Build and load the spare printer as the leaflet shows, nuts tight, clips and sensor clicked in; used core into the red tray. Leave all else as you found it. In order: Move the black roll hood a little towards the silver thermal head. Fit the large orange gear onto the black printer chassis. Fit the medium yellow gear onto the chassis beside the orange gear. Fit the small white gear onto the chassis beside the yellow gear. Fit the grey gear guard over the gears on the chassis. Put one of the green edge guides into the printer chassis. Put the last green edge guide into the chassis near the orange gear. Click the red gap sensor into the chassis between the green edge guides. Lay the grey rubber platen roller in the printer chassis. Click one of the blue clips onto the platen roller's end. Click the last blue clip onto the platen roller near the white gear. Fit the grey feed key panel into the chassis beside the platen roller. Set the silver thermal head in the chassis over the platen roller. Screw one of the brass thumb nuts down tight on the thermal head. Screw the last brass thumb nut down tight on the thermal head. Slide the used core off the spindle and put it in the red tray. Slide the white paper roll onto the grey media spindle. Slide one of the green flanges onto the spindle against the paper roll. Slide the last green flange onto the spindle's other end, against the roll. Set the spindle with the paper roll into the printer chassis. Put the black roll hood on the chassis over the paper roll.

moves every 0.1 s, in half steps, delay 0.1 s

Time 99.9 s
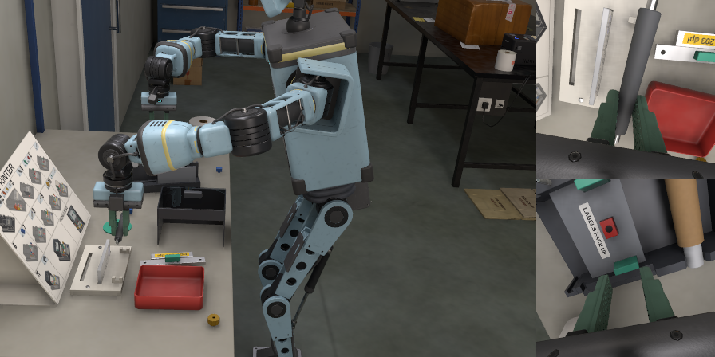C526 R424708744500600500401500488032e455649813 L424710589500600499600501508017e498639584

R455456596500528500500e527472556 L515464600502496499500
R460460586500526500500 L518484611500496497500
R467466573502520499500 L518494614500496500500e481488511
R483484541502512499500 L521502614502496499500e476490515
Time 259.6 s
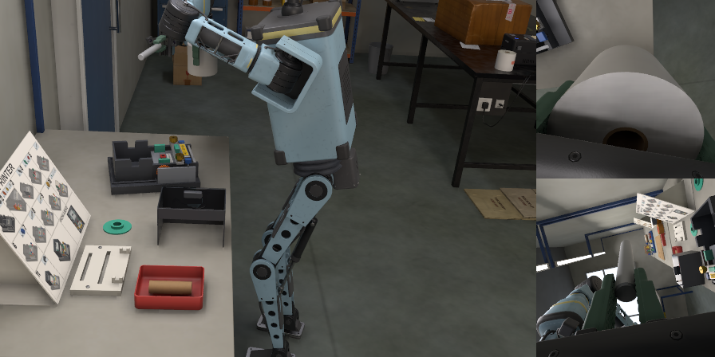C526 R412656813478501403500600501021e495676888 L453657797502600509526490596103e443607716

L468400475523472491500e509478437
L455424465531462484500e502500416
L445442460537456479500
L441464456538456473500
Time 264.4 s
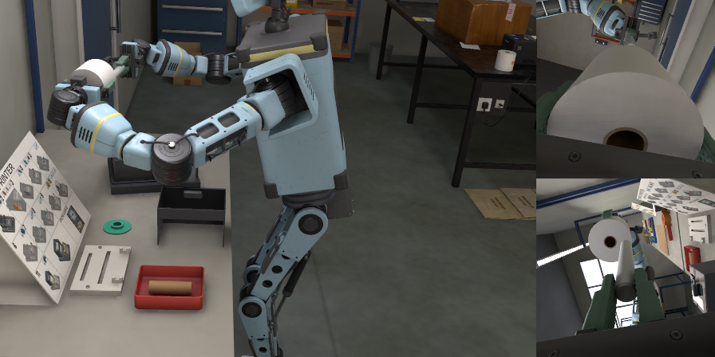C526 R393656736490501400500600501021e467676821 L388646674508500600400500508103e454664594

B502540512
B502539511
B503538511
B503538511
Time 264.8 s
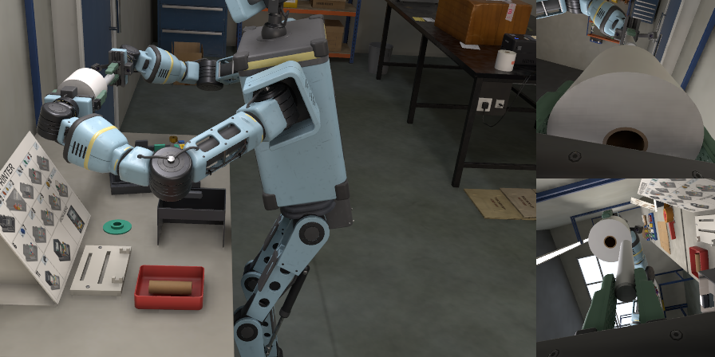C526 R390656711494501400500600501021e459676797 L387646649504500600400500504103e456664569

B502537511
B502535511
B502534510
B502533510
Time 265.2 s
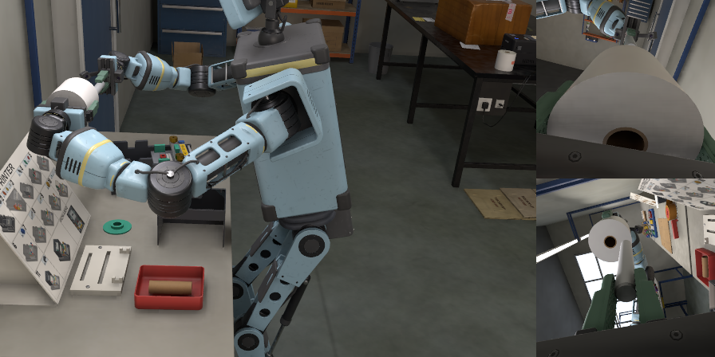C526 R388656693497501400500600501021e455676783 L387646631501500600400500501103e458664556

B502531509
B502529509
B502527508
B501525507
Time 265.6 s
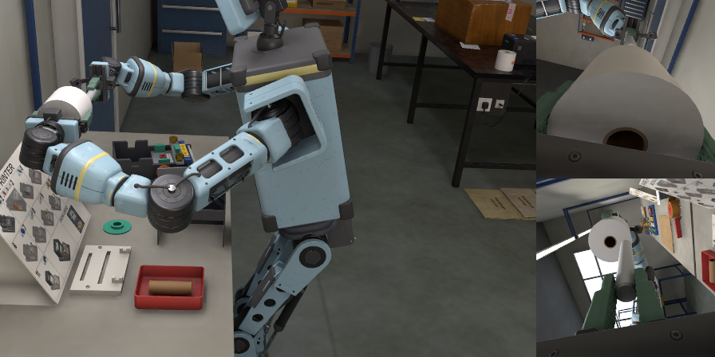C526 R387656675500501400500600501021e451676768 L387646614498500600400500498103e460664540

B501523507
B501521506
B501518505
B501515505
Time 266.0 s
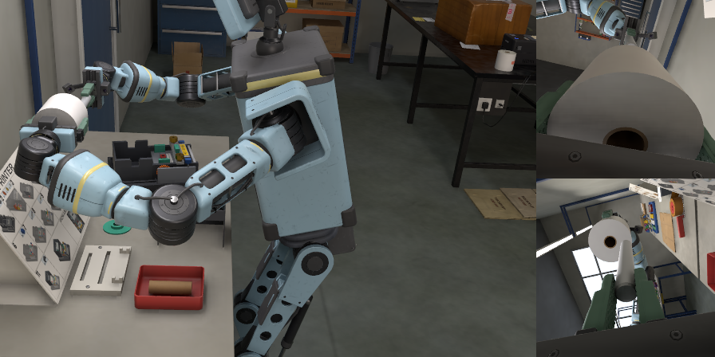C526 R386656662502501400500600501021e449676756 L388646601496500600400500496103e463664529

B501513504
B501510503
B501508502
B501505502
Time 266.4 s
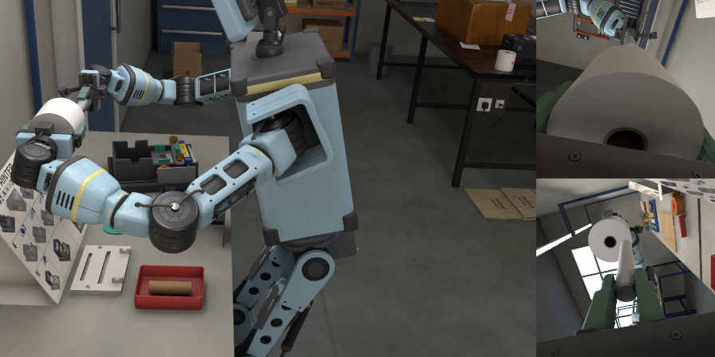C526 R386656655503501400500600501021e447676749 L388646593495500600400500495103e464664522

hold
hold
hold
hold
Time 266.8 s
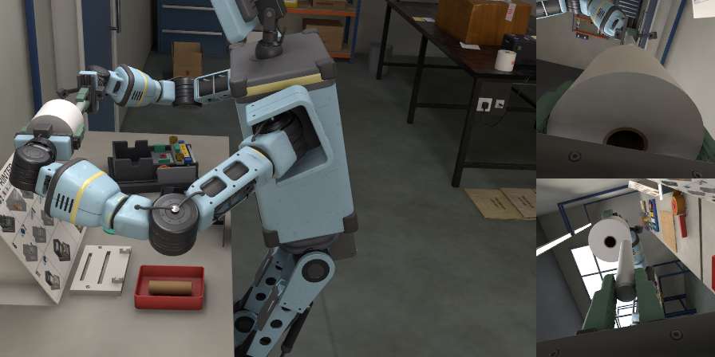C526 R385656653504501400500600501021e447676748 L388646592495500600400500495103e464664521

hold
R502478499 L502510514e497516508
R503460500498498501500 L500520531e493530519
R501468502 L501516544501502502500e488532526
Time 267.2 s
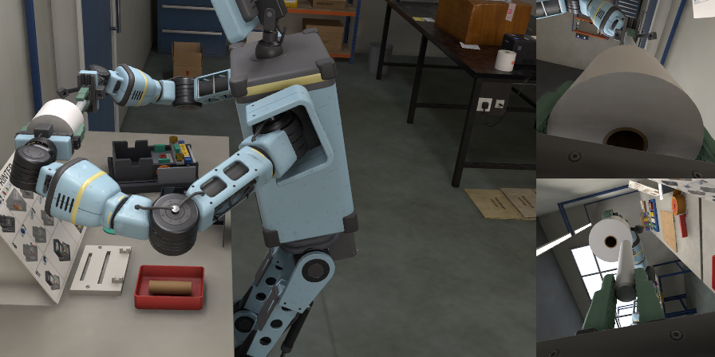C526 R386655653504501400500600501021e446675748 L388647593495500600400500495103e464665521

L499502543e487526524
L499500527e492516515
hold
hold
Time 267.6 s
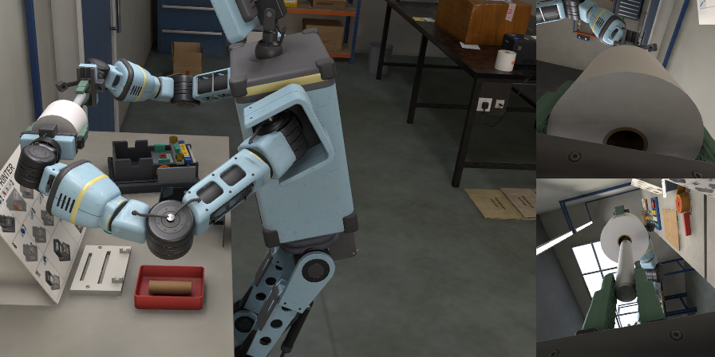C526 R385651653505500400500600500021e445674748 L388650601496500600400500496103e462671526

hold
L503498513502498499500
L505498525502496499500
L505498525500496500500
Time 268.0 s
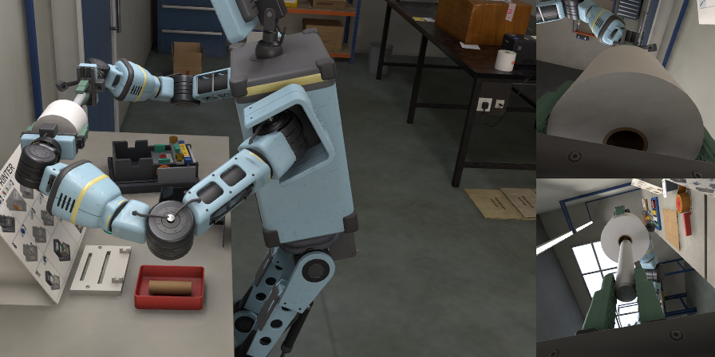C526 R386651653505500400500600500021e445673748 L388650601495500600400500495103e462671526

L501496517
L499496514
L499496514
L500496513
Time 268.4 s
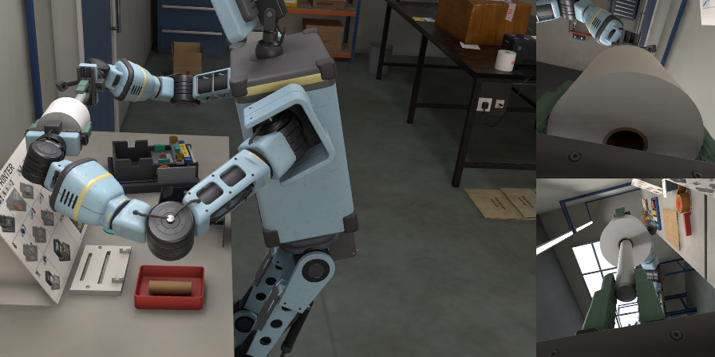C526 R386651653505500400500600500021e445673748 L388650606493500600400500493103e462672526

L502496512
L502498509
hold
hold
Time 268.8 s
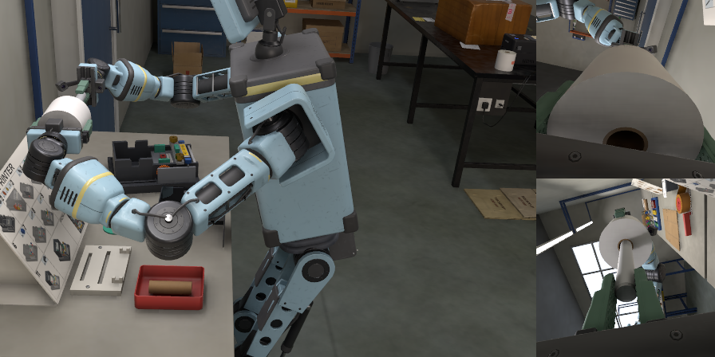C526 R386651653505500400500600500021e445673748 L388650608493500600400500493103e461672527

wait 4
L501494502
hold
hold
hold
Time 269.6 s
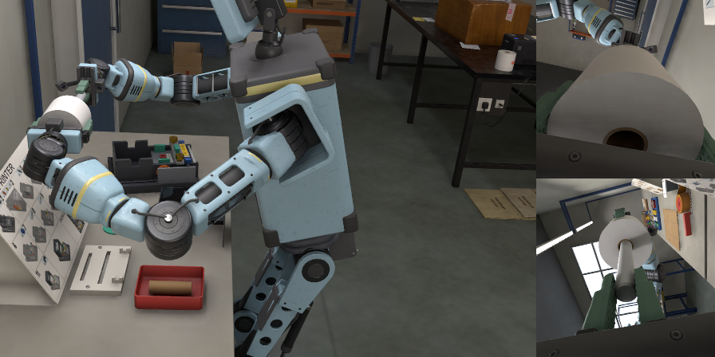C526 R386651653505500400500600500021e445673748 L388650609493500600400500493103e461672527

L499498524
L498498547
L497496561
R501498502 L497496561
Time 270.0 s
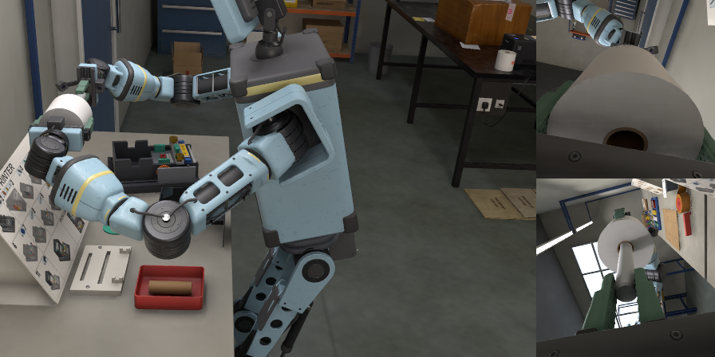C526 R386651653505500400500600500021e445673748 L388650613493500600400500493103e459672529

L498498559
L498496557
L498496557
L497496555
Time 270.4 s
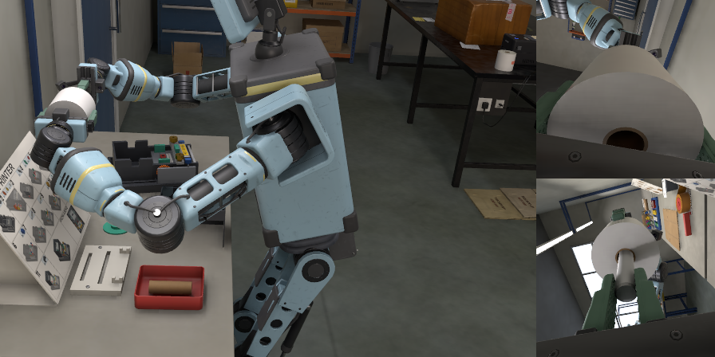C526 R386651653505500400500600500021e445673748 L387650626493500600400500493103e455673536

L499498543
L499498527
L500502513
L501502504
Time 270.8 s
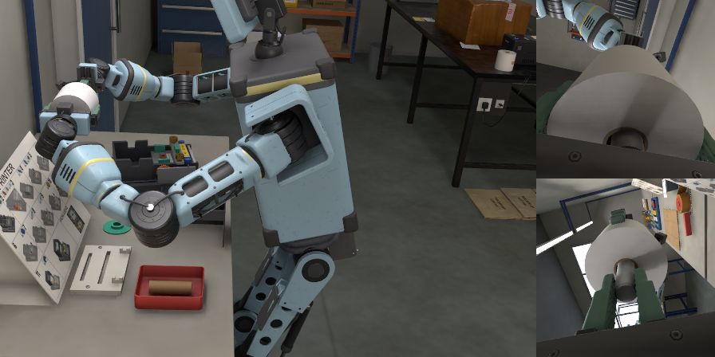C526 R386651653505500400500600500021e445673748 L386650636493500600400500493103e451674541

L502502499
hold
hold
hold
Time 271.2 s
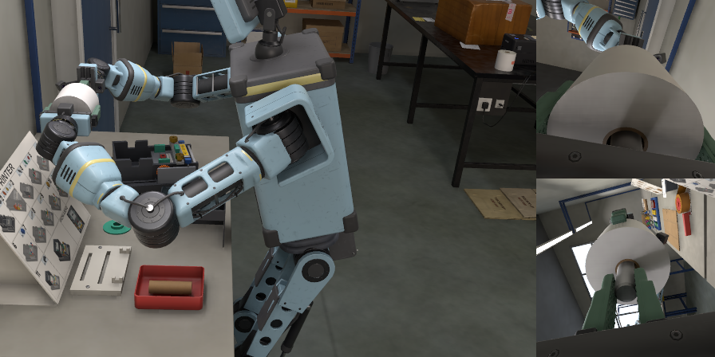C526 R386651653505500400500600500021e445673748 L386651636493500600400500493103e451674541

L500500500499500498510
hold
hold
hold
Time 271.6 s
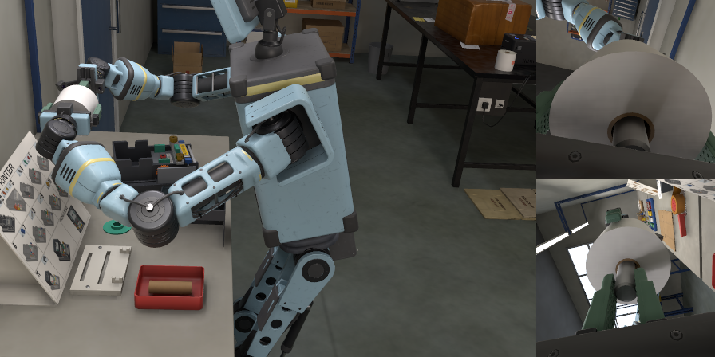C526 R386652653504503400499600503021e445673748 L386651636493501600400501493110e451674541

L503502485e507496489
L503502458e515496474
L506500437e523498465
L507502428e527500464
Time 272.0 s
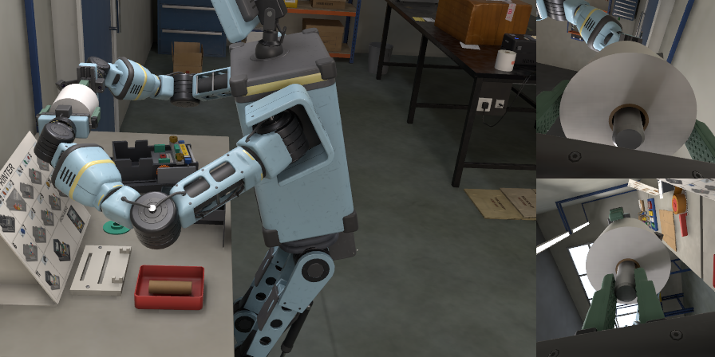C526 R386651654504502400500600502021e445672748 L387651630493501600400501493110e453673538

L507500425498500504500e527496464
L507506425495502507500e525496465
L510524450487502519500e519494473
L515546490473504539500
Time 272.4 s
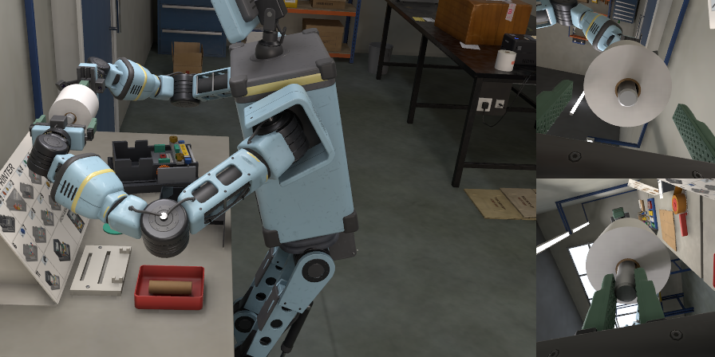C526 R386652653505502400500600502021e445673748 L388652614493503600400497493110e459673530

R502490514 L518562521462508551500
R504492541493500498500 L517570533459512553500
R505488561 L519568534457516555500
R507484570492500499500 L519566534459518553500
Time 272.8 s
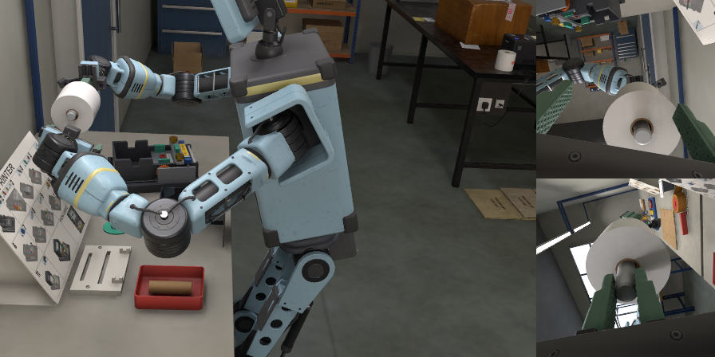C526 R386651659505502400500600502021e446673750 L392666618494528596409460506110e459671529

R508482572490500501500 L517564533459522551500
R507486570492500499500 L517566530459528548500
R506484571e524492532 L517564530459532548500
R506486571493500498500e524500525 L517566530460534545500
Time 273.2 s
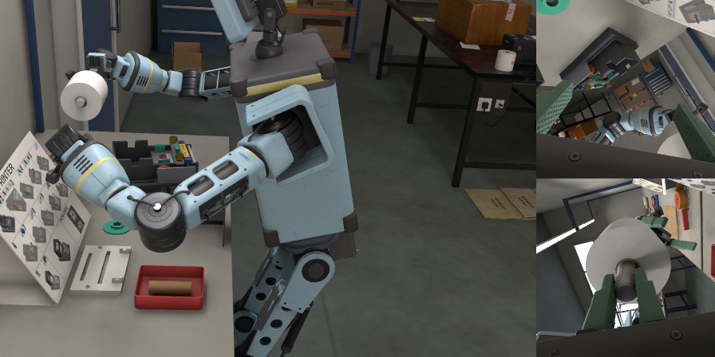C526 R387648674505500400500600500021e452672757 L395680625495554584433436538110e456670532

R506484569e520510517 L519564528460536542500
R506490563492500499500 L519564528460540539500
R503490547 L518562527460542537500e470484536
R503490521 L518560527460546534500e470482542
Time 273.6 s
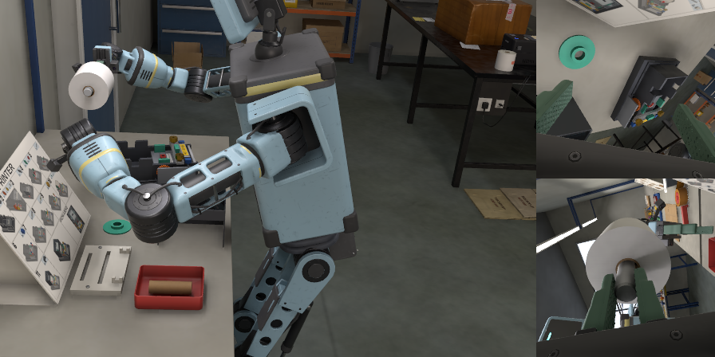C526 R389646690505498400501600498021e457672763 L400696632497578563475439575110e449667539

L518562527461548531500e469488547
L518564524461550525500e469492553
L518562524461552522500e468490558
L518560527462554520500e471490564
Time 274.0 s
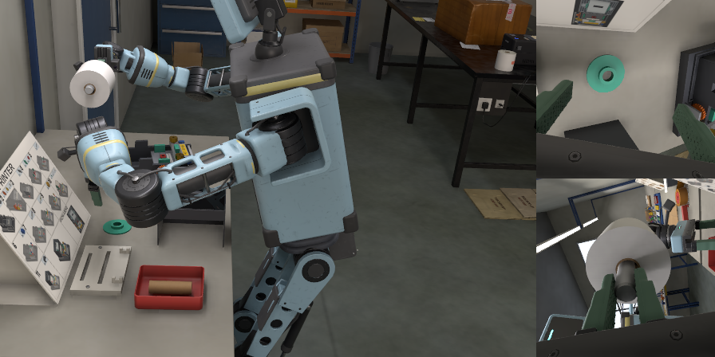C526 R389646690505498400501600498021e457672763 L403708637498591541513459590110e444665548

R501496502492500499500 L518560527463554516500e474492572
L518558524462556511500e477492578
L518556524464554507500e481494579
L517552523467552504500
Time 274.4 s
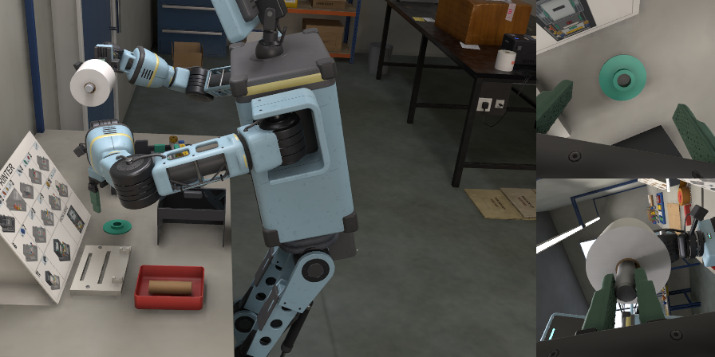C526 R389646690505496400501600496021e457672763 L406721643500599514554488584110e439663563

L511534517476538502500
R502494499 L506516508
L503502500497504500500
L500500497500500500500
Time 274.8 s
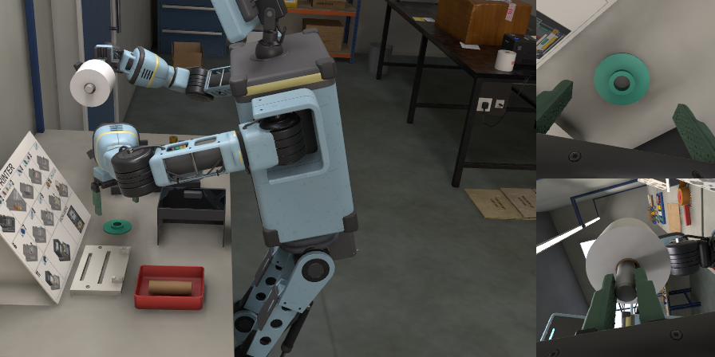C526 R389646691505497400501600497021e457672763 L408728646500600500571500571110e437663575

hold
hold
hold
R501494502
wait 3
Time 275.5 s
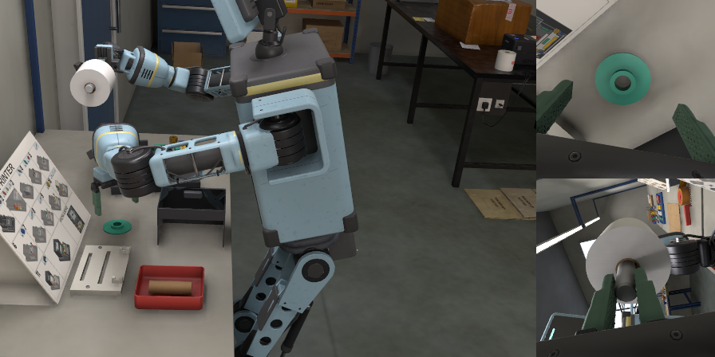C526 R389646691505497400501600497021e457672763 L408728646500600500571500571110e437663575

R502494499 L500522497500500500460
L499546496500500500460
L500554497500500500460
L499544498501500502464
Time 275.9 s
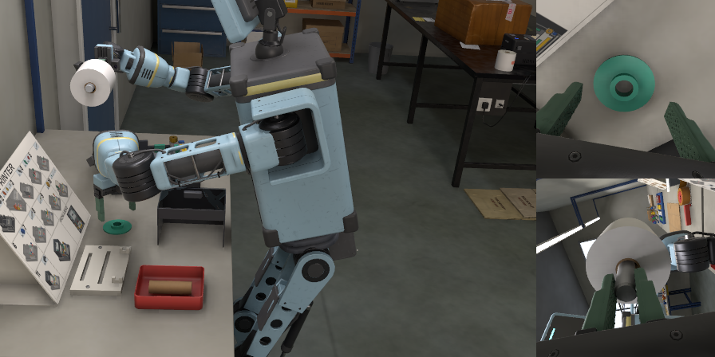C526 R389646690505497400501600497021e457672763 L408734645501600500571500571083e437666575

L500538500
L500530500
L502516499
L500504500
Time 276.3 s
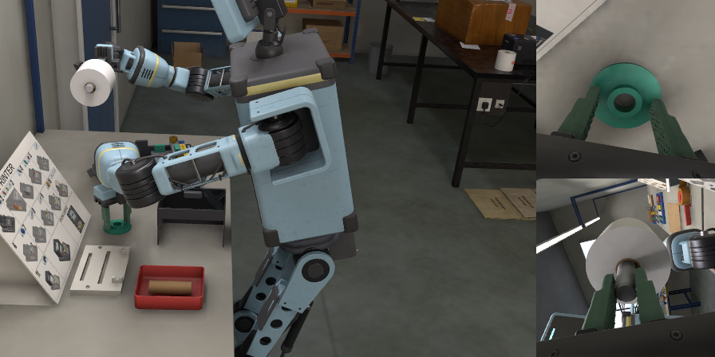C526 R389646690505497400501600497021e457672763 L408742645500600500571500571054e439671576

hold
hold
L500498500500500500460
L500498500500500500460
L500498500500500500460
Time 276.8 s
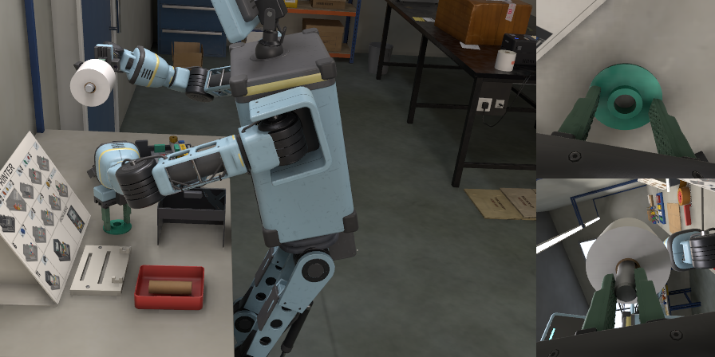C526 R389646690505497400501600497021e457672763 L408742645500600500571500571046e439671577

L502500499500500500461
hold
hold
R499496496 L500494500
R498500473 L499466498503498500500
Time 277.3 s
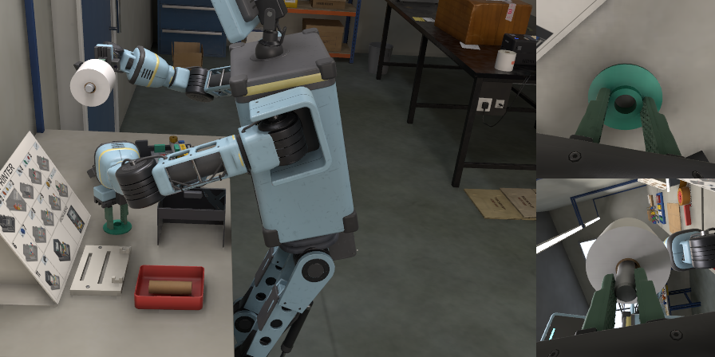C526 R389646690505497400501600497021e457672763 L408742645500600500571500571035e439671576

R496502449 L498434494508496501500e490466469
R497504432 L490418479523488499500
R496504427 L484416466538480499500
R496504427 L479422457547474497500
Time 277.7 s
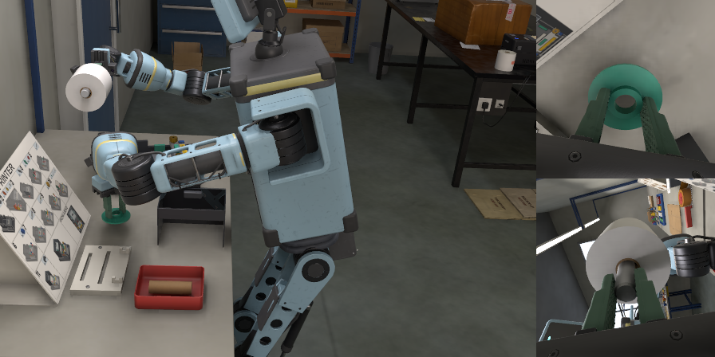C526 R388647681505497400501600497021e454674760 L407730643500600508568494573035e438666569

R496504427 L478430456550474494500
R496506427 L479432457552474493500
R496504430e477502467 L479430457552474493500
R495504433e478500468 L478430456551476488500
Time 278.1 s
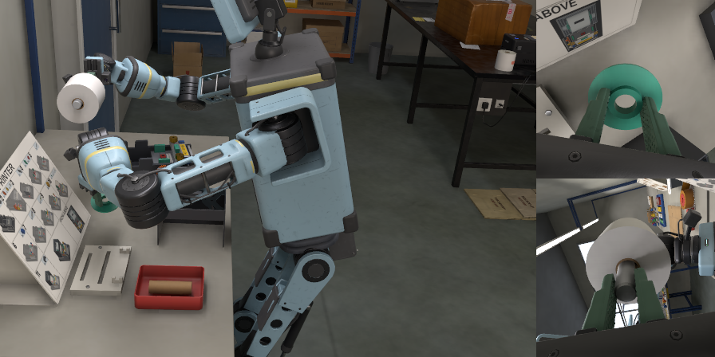C526 R387649665505497400501600497021e450676752 L402714634498590543552464577035e446667546

R496502443e481506466 L478428456551478486500
R499502464e491510477 L480428454552480484500
Re497506490 L480426454552482484500
Re502506496 L480426454551484483500
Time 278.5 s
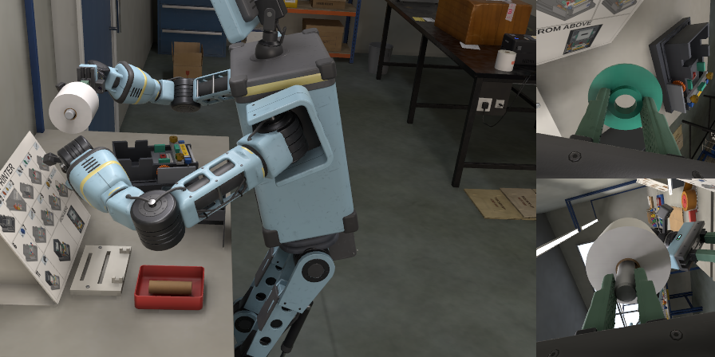C526 R386651653505497400501600497021e446676746 L398698624495567574534432565035e456670532

Re502506496 L478424453551486480500
Re502506496 L478426450551490477500
Re502508496 L480426452551492477500
L479424457551492477500
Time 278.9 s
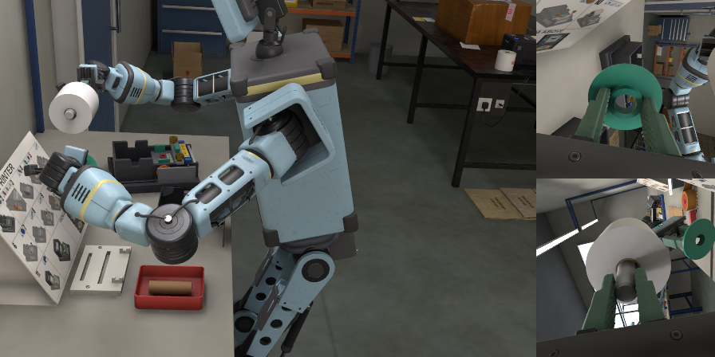C526 R386651654505496400501600497021e446676746 L393682613494536593517408536035e463674527

L480428467550496478500
L484446500537498484500
L490470532521500490500
L495488531509500495500e489504512
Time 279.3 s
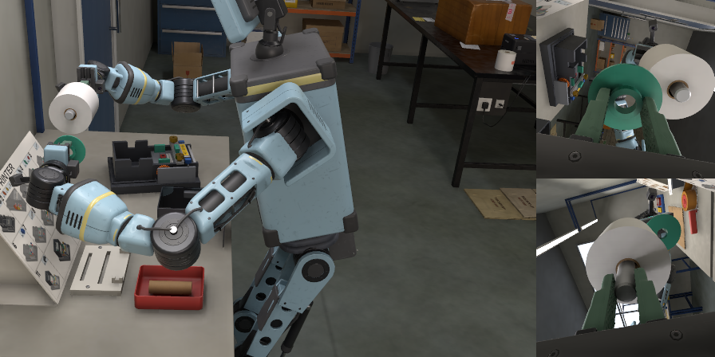C526 R386651653505497400501600497021e446676746 L389667607494503600502400504035e464679529

hold
hold
L503498500
hold
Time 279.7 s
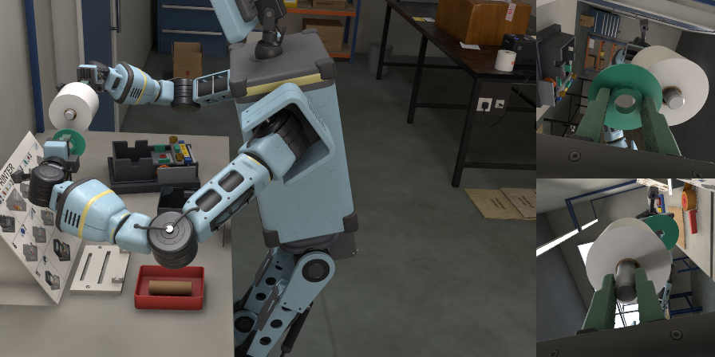C526 R386650653505496400501600497021e446676746 L388666611493499600499400499035e463679530

hold
hold
L501502502
hold
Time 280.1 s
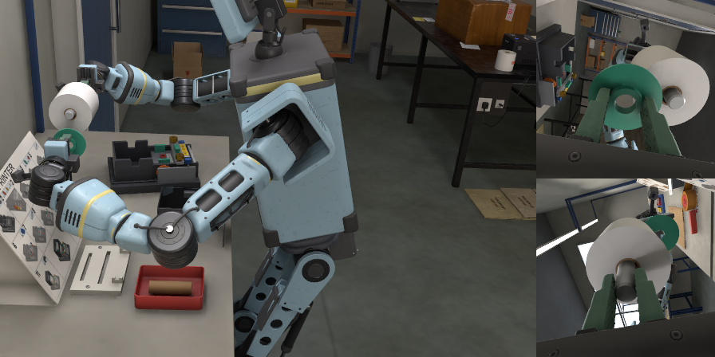C526 R386651654505496400501600496021e446676746 L388666611494500600500400500035e463680531

hold
hold
L500478500498500501500
L500460500
L502450499497500500500
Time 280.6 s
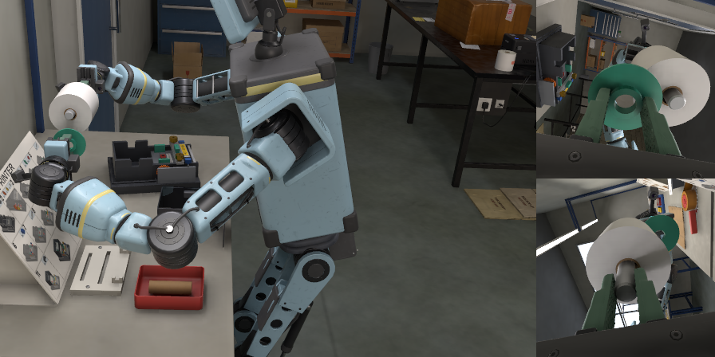C526 R386651654505496400501600496021e446676746 L388665612494500600500400500035e462679530

L503452500497500500500
L500450500
L500456503497500500500
L499468508
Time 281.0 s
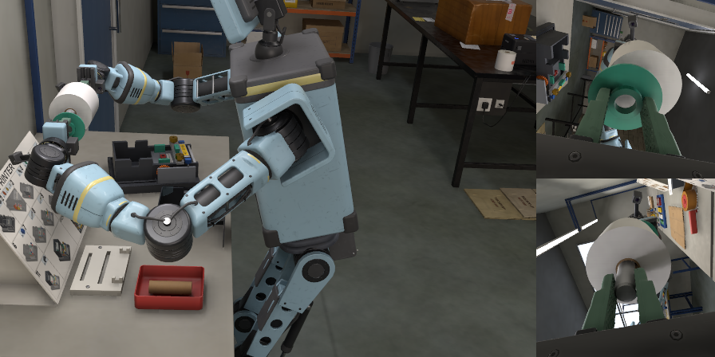C526 R386651654505496400501600496021e446676746 L388654611493502600500400502035e460674529

L499480514
L500490516
L500496516
L500500513
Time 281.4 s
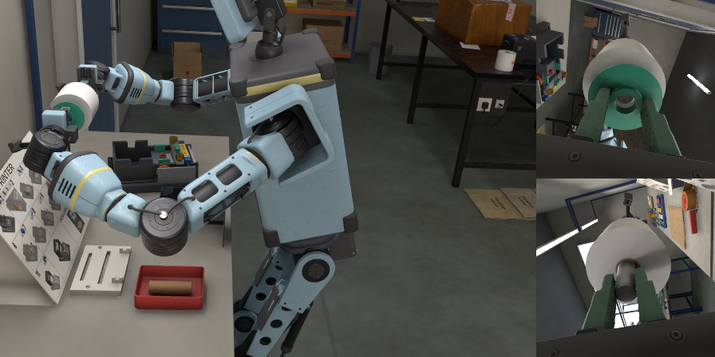C526 R386651654505496400501600496021e446676746 L387649614494503600500400503035e458672530

L500500513
L500500513
L499500511e497494500
L501500507e499492498
